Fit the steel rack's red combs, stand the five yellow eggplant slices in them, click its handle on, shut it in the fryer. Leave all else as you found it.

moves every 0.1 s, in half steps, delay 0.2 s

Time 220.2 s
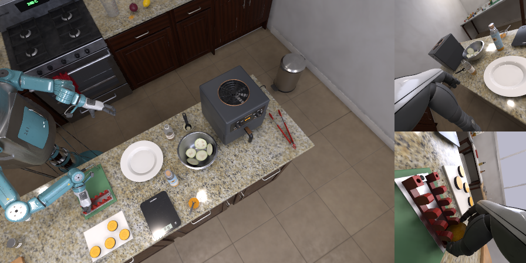C564 R313840299460588474554500416034t515513624i515581626m507543570e269776285 L347779413500600500401500488096t515512623i521394624m504394625e282771456

Rt500497500i500502500
Rt500497500i500503500
Rt500494500i500506500m500500501
Rt500491500i500509500m500500502
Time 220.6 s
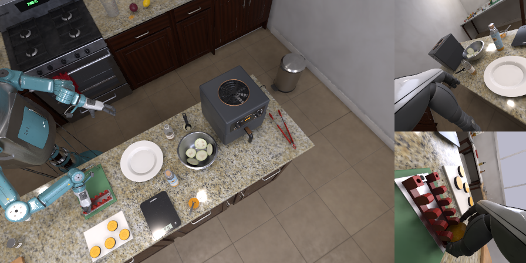C564 R313840299460588474554500416037t515511624i516583626m507543570e269776285 L347779413500600500401500488096t515512623i521394624m504394625e282771456

Rm500500503
Rt500495500m500500503
R500498500
R500484500
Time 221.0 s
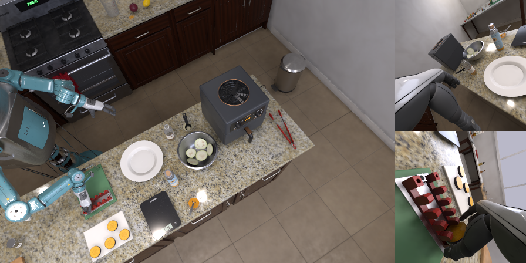C564 R313840299460588474554500416050t515503625i516592626m507543572e269776285 L347779413500600500401500488096t515512623i521394624m504394625e282771456

R500468498500500498500
R502458492502504492500
R505456480501508486500
R509462470503510478500
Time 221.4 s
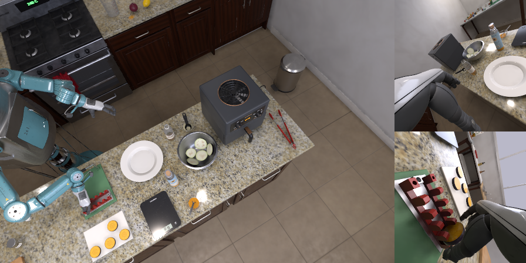C564 R314836299461588474554499416052t515501625i516592626m507543574e268774283 L347779413500600500401500488096t515512623i521394624m504394625e282771456

R510472462503514470500
R510478458505516468500
R510480456504514466500
R510480456502514466500
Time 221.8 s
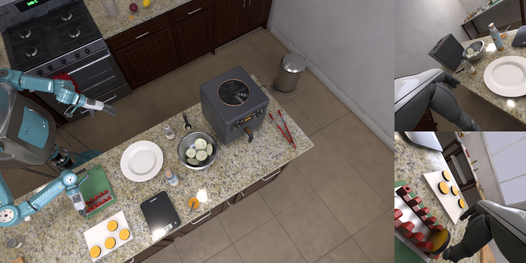C564 R316828292475595479545492411052t515501625i516592626m507543574e261769277 L347779413500600500401500488096t515512623i521394624m504394625e282771456

R510480458503514468500
R510482458505514468500
R510486458504516466500
R510490458502516466500
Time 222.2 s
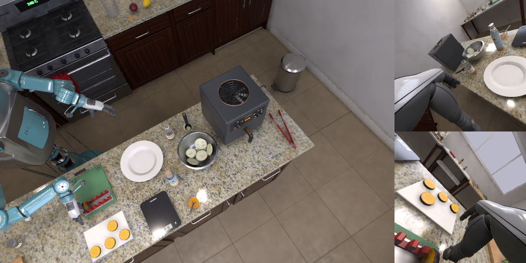C564 R319824283497598483533485407052t515501625i516592626m507543574e253764272 L347779413500600500401500488096t515512623i521394624m504394625e282771456

R510494460503514468500
R510498460505514468500
R510502460504514466500
R510506458502516466500
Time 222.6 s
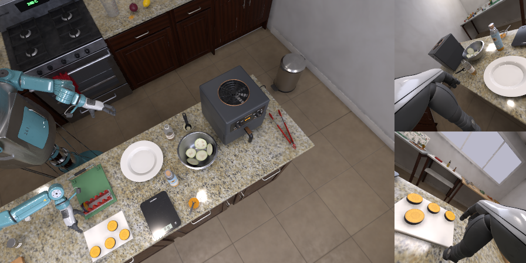C564 R322822274519597485518481403052t515501625i516592626m507543574e247761269 L347779413500600500401500488096t515512623i521394624m504394625e282771456

R510510458502516466500
R510516458504514466500
R512520457504514466500
R510526458502516466500
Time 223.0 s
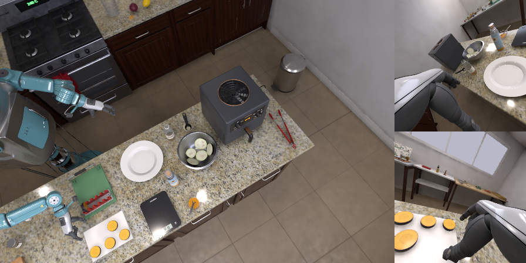C564 R325824265542589484502481402052t515501625i516592626m507543574e244759268 L347779413500600500401500488096t515512623i521394624m504394625e282771456

R510528460503516468500
R510528464503514470500
R513528467503512472500
R515524479503508476500e498536506
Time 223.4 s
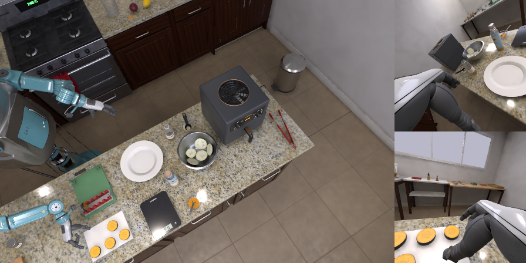C564 R328829256560577480487485402052t515501625i516592626m507543574e244762268 L347779413500600500401500488096t515512623i521394624m504394625e282771456

R516518489503506480500e484552507
R501518480501508486500e474556507
R495514474501508486500e476548507
R499512476501508486500e482540509
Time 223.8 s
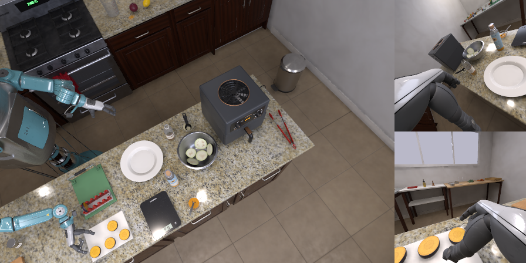C564 R332833252571567478479490403052t515501625i516592626m507543574e242771270 L347779413500600500401500488096t515512623i521394624m504394625e282771456

R507516480501508484500e485550515
R511524473501510476500e481578529
R509536468503512474500e480592541
R505544472503512478500e486586547
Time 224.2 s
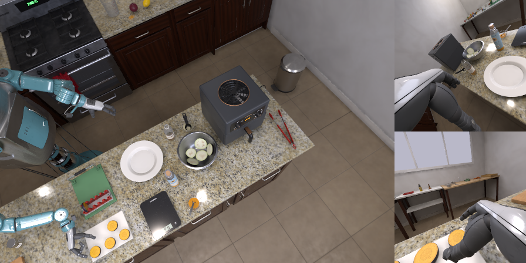C564 R332836247577559474472494404052t515501625i516592626m507543574e238783274 L347779413500600500401500488096t515512623i521394624m504394625e282771456

R503540484501508486500e494564540
R502522494e499532524
hold
hold
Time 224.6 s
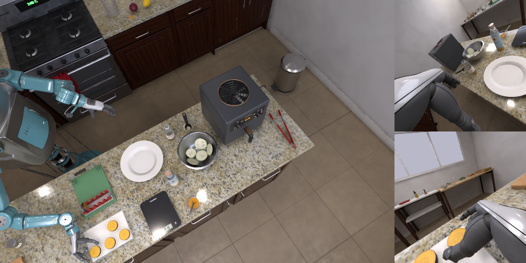C564 R333844241582549470465500406052t515501625i516592626m507543574e236796281 L347779413500600500401500488096t515512623i521394624m504394625e282771456

hold
R500514504t500504500i499497500
R500526508t500510500i499492500
R500520508t500511500i500490500e499520514
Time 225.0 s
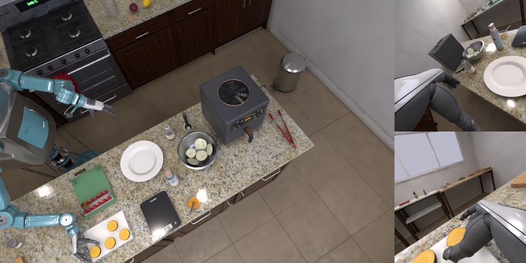C564 R334844241582548469465500406052t515501625i516592626m507543574e237797282 L347779413500600500401500488096t515512623i521394624m504394625e282771456

R500506502t500504500i500492500
Rt500503500i500498500
Rt499500500
Rt500502500i500499500m500500499
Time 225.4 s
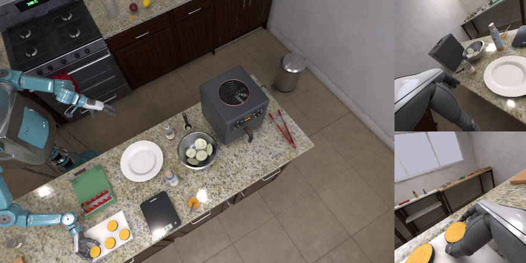C564 R333847242582548470465500406038t516510625i515582626m507543574e237800284 L347779413500600500401500488096t515512623i521394624m504394625e283771456

Rm500500498
hold
R500496502500498500500t500502500m500500498
R498480506500498504500e490496494
R497462514498496510500e482494493
R493454532497490520500i500498500e478492491
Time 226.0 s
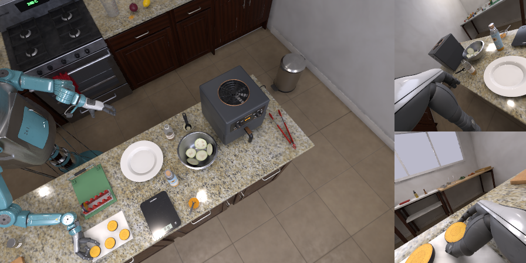C564 R333846243582549470466499406037t515511625i515582626m507543571e236799283 L347779413500600500401500488096t515512623i521394624m504394625e282771456

R490452548497486528500m500500499e478494493
R490458552498484534500e486492493
R492466550496484536500e497482486
R492470546496484536500t500502500e509474480
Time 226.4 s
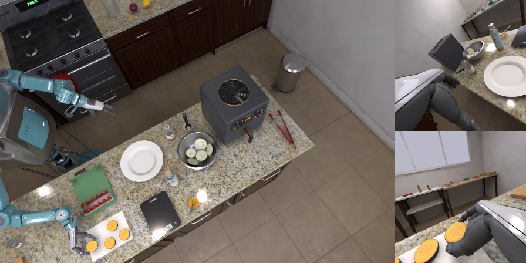C564 R331837252573564476475492403036t515512625i515582626m507543570e231798281 L347779413500600500401500488096t515512623i521394624m504394625e282771456

R494476544496484536500e515472481
R496480540497486532500e517474485
R496484534497486530500
R496486534497486530500
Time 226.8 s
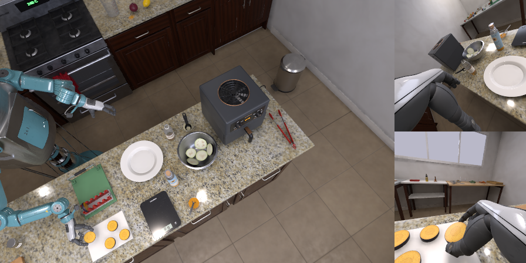C564 R329832262557580481489484402036t515512625i515582626m507543570e234792278 L347779413500600500401500488096t515512623i521394624m504394625e282771456

R496486534497486530500
R496488536497486532500
R496488538496484534500e534482498
R498488538496484536500e536484500
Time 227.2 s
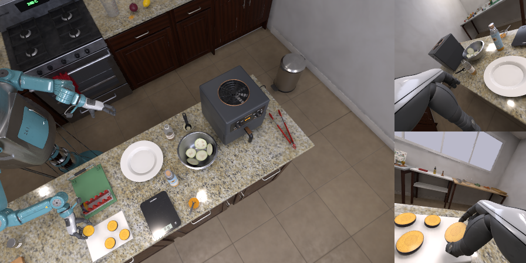C564 R327829269539591484504481402036t515512625i515582626m507543570e239789277 L347779413500600500401500488096t515512623i521394624m504394625e282771456

R498490538498484534500e536492506
R496492538498486534500
R496492536498486534500
R498492536497486532500
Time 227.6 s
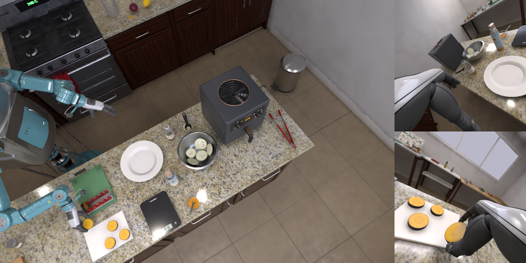C564 R326828277516597485520481404036t515512625i515582626m507543570e246787278 L347779413500600500401500488096t515512623i521394624m504394625e282771456

R498494536497486530500
R496496538497486530500
R496498542497486532500e539500520
R496500544497486530500e546466506
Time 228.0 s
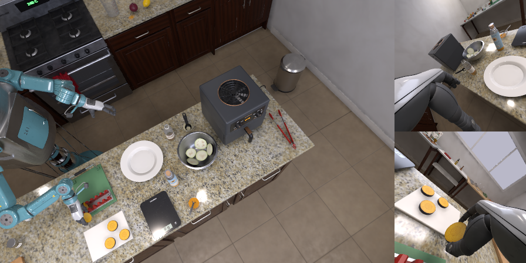C564 R324826285495598483534486407036t515512625i515582626m507543570e254789282 L347779413500600500401500488096t515512623i521394624m504394625e282771456

R496502540497486528500e552438496
R494506540497488530500e554432500
R492512548497486532500e561438513
R492516548497486530500i500498500e555454524
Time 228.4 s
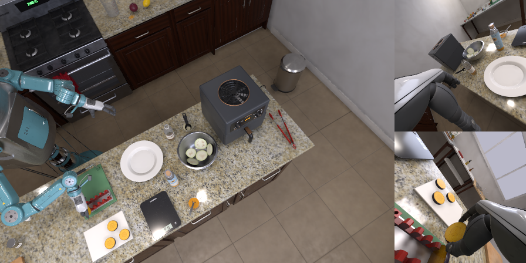C564 R322827294475595479545492411036t515512625i515582626m507543570e264779283 L347779413500600500401500488096t515512623i521394624m504394625e282771456

R492524540497490526500e541480526
R495524528499492518500t500502499i500497499e527498523
hold
R500502504t500503500
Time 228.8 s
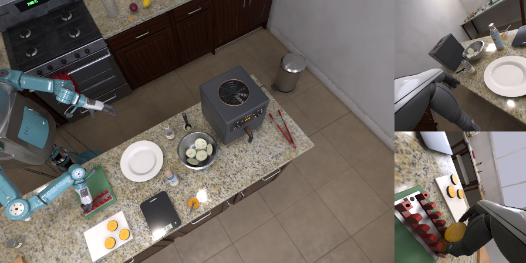C564 R320831303460588474553500415035t515512624i515581626m507543570e274773288 L347779413500600500401500488096t515512623i521394624m504394625e282771456

hold
hold
R498510500498500500500
R498520498
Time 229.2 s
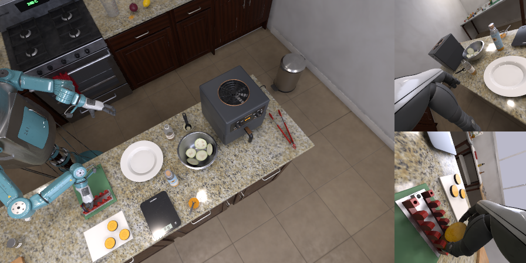C564 R320831303459588475554500416035t515513624i515580625m507543570e274773288 L347779413500600500401500488096t515512623i521394624m504394625e282771456

R498526500
R498528500
R500528500
R500528500
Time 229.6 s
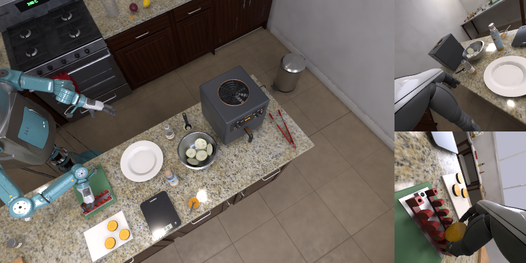C564 R320836303459587474554500416034t515513625i515580625m507543570e274776289 L347779413500600500401500488096t515512623i521394624m504394625e282771456

R500518500
R500506500
R500500500
hold
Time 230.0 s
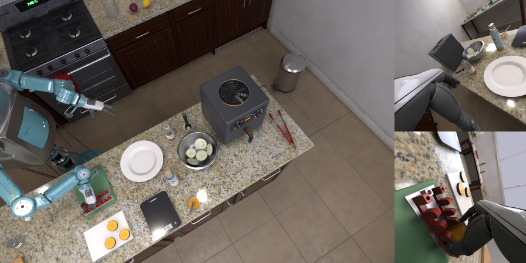C564 R320840303459587474554500416034t515513625i515580625m507543570e274777290 L347779413500600500401500488096t515512623i521394624m504394625e282771456

hold
Rt500501500i500499500
Rt500499500i500501500
Rt500498500i500502500
Rt500498500i500502500
Rt500497500i500503500
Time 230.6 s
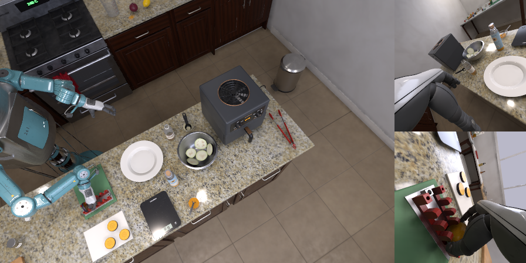C564 R320840303459587474554500416036t515512625i515581625m507543570e274777290 L347779413500600500401500488096t515512623i521394624m504394625e282771456

Rt500494500i500506500m500500501
Rt500491500i500510500m500500502
Rt500492500m500500503
hold
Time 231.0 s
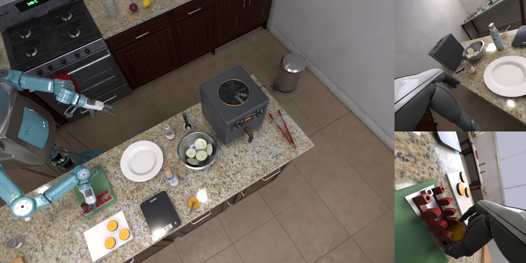C564 R320840303459587474554500416045t515506625i515588625m507543571e274777290 L347779413500600500401500488096t515512623i521394624m504394625e282771456

Rm500500502
hold
R500498500
R500484500
R502468500
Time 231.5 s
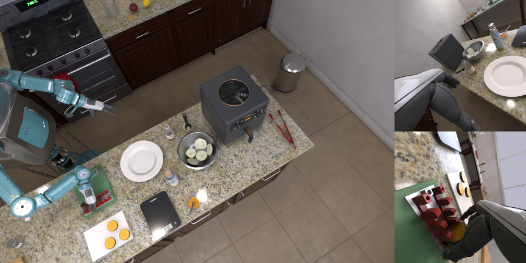C564 R320840303459587474554500416052t515501625i515593625m507543574e274777290 L347779413500600500401500488096t515512623i521394624m504394625e282771456

R508460494504500494500
R515462485507502488500
R527474477511504479500
R535484470513504471500
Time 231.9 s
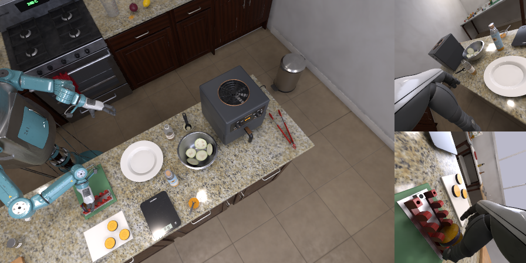C564 R321833302463590476553500415052t515501625i515593625m507543574e272774287 L347779413500600500401500488096t515512623i521394624m504394625e282771456

R537492468515504467500
R537494468517504467500
R539494466517504467500
R539494466515504467500
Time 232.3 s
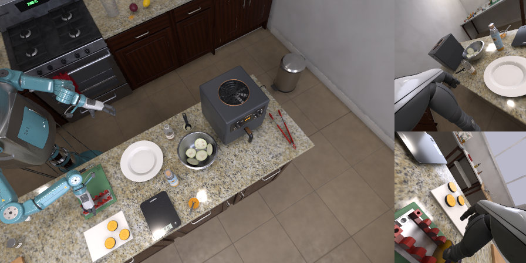C564 R330831296484598487550497414052t515501625i515593625m507543574e267771281 L347779413500600500401500488096t515512623i521394624m504394625e282771456

R535496466515504467500
R532498465517504467500e471480477
R530500461517504467500
R526502461517504467500
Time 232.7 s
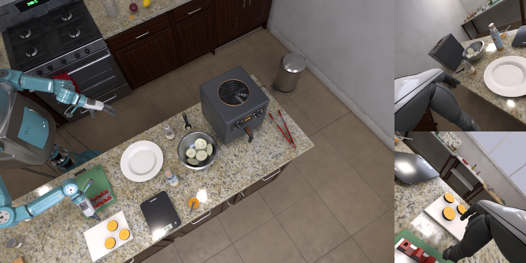C564 R339830289507600499547496412052t515501625i515593625m507543574e261768276 L347779413500600500401500488096t515512623i521394624m504394625e282771456

R522506459517504467500
R522508457515504467500
R520510455515504467500
R516510455517504467500
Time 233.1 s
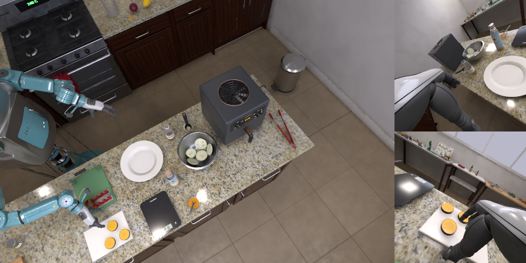C564 R345831280531595510543495410052t515501625i515593625m507543574e254766273 L347779413500600500401500488096t515512623i521394624m504394625e282771456

R514512451517504467500
R512516449515504467500
R508520450515504467500
R508522450517504467500
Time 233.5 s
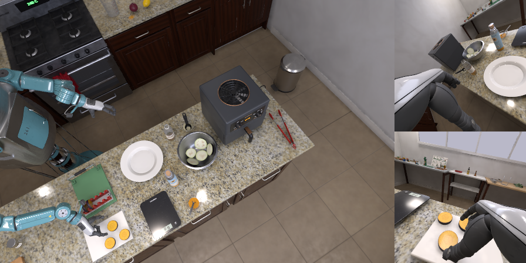C564 R349833270553583519539496408052t515501625i515593625m507543574e249765270 L347779413500600500401500488096t515512623i521394624m504394625e282771456

R508520448517504467500
R508520454517502467500
R511518471513500473500e488550511
R505514476509502482500e478560511
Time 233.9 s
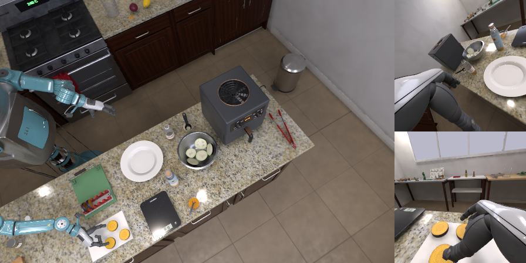C564 R351837260571566526537498407052t515501625i515593625m507543574e247769271 L347779413500600500401500488096t515512623i521394624m504394625e282771456

R499510472507504486500e475558513
R499508470505504486500e479556517
R501518472505504486500e485566527
R503532476507504486500e494580540
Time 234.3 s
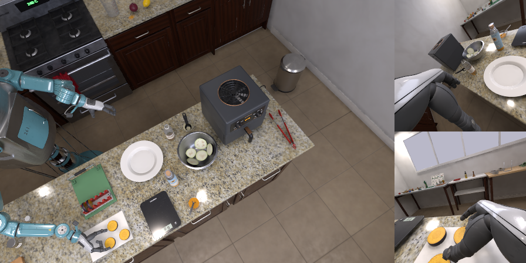C564 R352839255578555529535499406052t515501625i515593625m507543574e243781274 L347779413500600500401500488096t515512623i521394624m504394625e282771456

R501530484
R500516492502502496500
hold
hold
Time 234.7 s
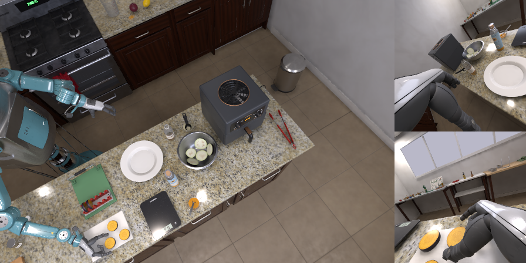C564 R352844251582549530534500406052t515501625i515593625m507543574e242792280 L347779413500600500401500488096t515512623i521394624m504394625e282771456

hold
R500500502
R500504502t500503500i500495500
R500516504t500509500i500490500
R500524506500498500500t500511500i500489500
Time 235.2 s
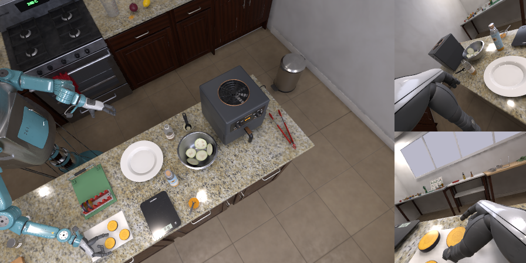C564 R352844251582549529533500406051t515502625i515592625m507543574e242793280 L347779413500600500401500488096t515512623i521394624m504394625e282771456

R498516504t500509500i500494500
Rt500503500i500497500
Rt500498500
Rt500500499i501497500m500500499
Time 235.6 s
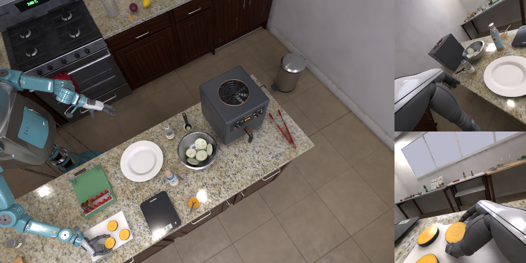C564 R352847252582549530534500406037t515511625i515582625m507543574e242796283 L347779413500600500401500488096t515512623i521394624m504394625e282771456

Rt500501500m500500498
Rt500502500i500497500m500500497
Rt500503500i500497500
R502494502
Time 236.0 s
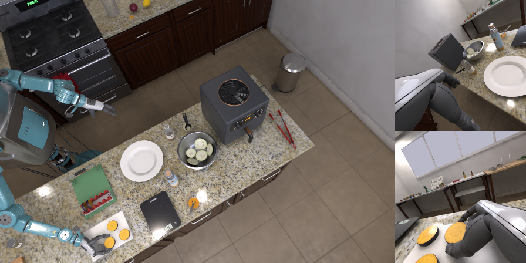C564 R352847252582549530534500406037t515510624i515580625m507543572e242796283 L347779413500600500401500488096t515512623i521394624m504394625e282771456

R504478510498500500500e493484486
R507464526496500504500i500497500e491468472
R513462559493498512500e497454468
R516466589491498520500e507454474
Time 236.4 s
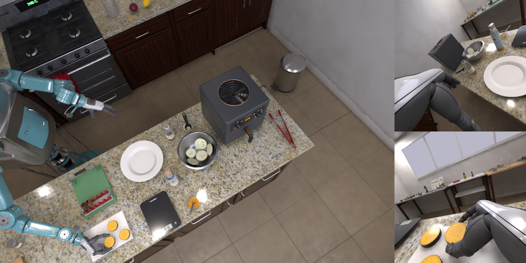C564 R353843254582550529534499406036t515511624i515580625m507543571e241793280 L347779413500600500401500488096t515512623i521394624m504394625e282771456

R515466601489496527500
R509468602487496529500
R500470596487496529500
R498472592487496529500
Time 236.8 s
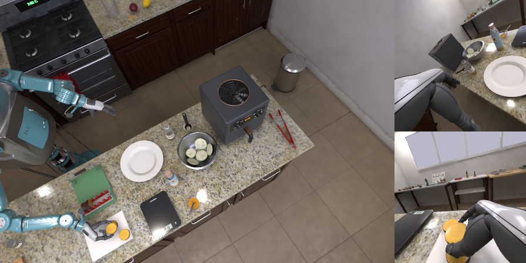C564 R355836275571565526536498407036t515511624i515579625m507543571e244784275 L347779413500600500401500488096t515512623i521394624m504394625e282771456

R498472592485496531500
R496472594483494533500t501503500i500497500m500500499
R492474584484494535500
R485478569484496535500
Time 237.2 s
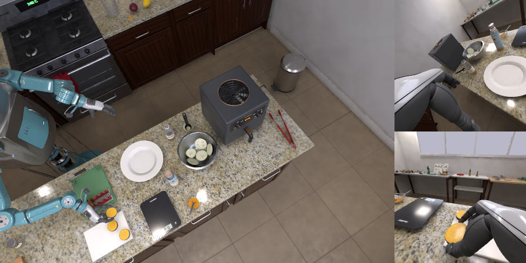C564 R354831294554582520540496408035t515511624i515579625m507543571e252784278 L347779413500600500401500488096t515512623i521394624m504394625e282771456

R480484553484496535500
R478488539484496535500
R479492527485496531500e537492520
R479496517485496529500t500502500i501498500m500500501e531486513
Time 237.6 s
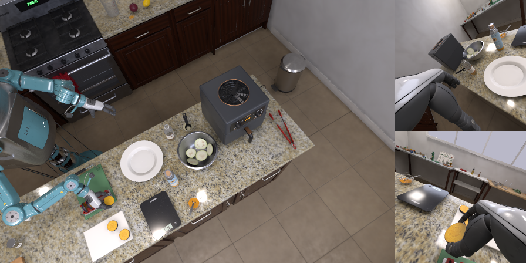C564 R349828306531595510544496410035t516511624i515579625m507543570e261786285 L347779413500600500401500488096t515512623i521394624m504394625e282771456

R476498511487498527500e527490513
R476500507487498529500i500499500
R474500503485496529500
R472502501485496531500
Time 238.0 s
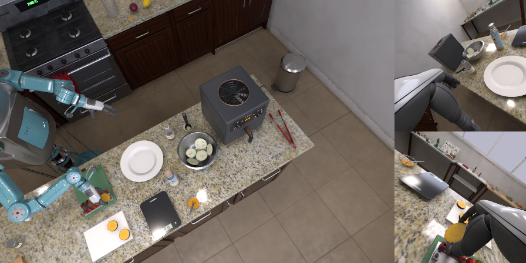C564 R344828309510599501547496412035t516511624i515579625m507543571e267784288 L347779413500600500401500488096t515512623i521394624m504394625e282771456

R470502499485496533500
R468504499483496533500
R468504499483496531500t499502500m500500501
R470504499483496531500e523480511
